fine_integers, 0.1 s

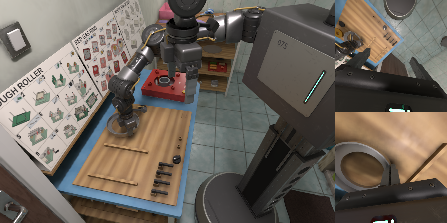R 588 -331 35, 0 0 -100, -22 98 0, 3. L 455 -47 487, 0 0 -100, 0 100 0, 110. Base. Camera 621 331 779, -24 -69 -69, -94 33 0
58786,-33105,3453,3502,-31190,-16,253,45499,-4736,48656,7,-31406,-14,11000,0,0,0

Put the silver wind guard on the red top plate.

58896,-33152,5828,3484,-31204,25,0,45461,-4753,48678,6,-31410,-11,11000,-3,-6,3
